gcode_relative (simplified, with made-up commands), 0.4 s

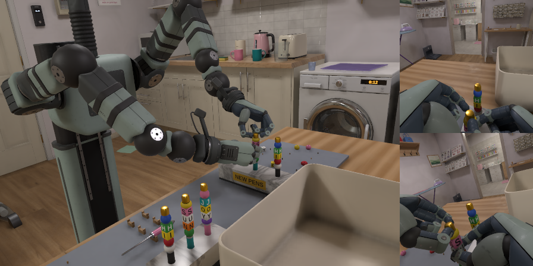R 606 101 110, -10 92 -37, 99 11 1, 1, tips 13 31 104, 13 50 105, 6 38 52, -8 36 47. L 611 105 141, 42 -56 -71, -80 -60 1, 7, tips 14 -25 91, 15 -53 92, 5 -37 63, -9 -34 55. Base. Camera 1003 -509 410, -65 69 -32, 74 67 -8

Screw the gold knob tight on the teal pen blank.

T1 G91 G1 X-0.1 Y0.0 Z-0.1 A0.0 B0.0 C0.0 S0.0
T2 G91 G1 X0.2 Y-1.5 Z-0.3 A0.0 B0.1 C-11.2 S4.5
T2 M100 (thumb) 0.5 0.1 -1.9
T2 M100 (index) 1.4 5.8 -1.8
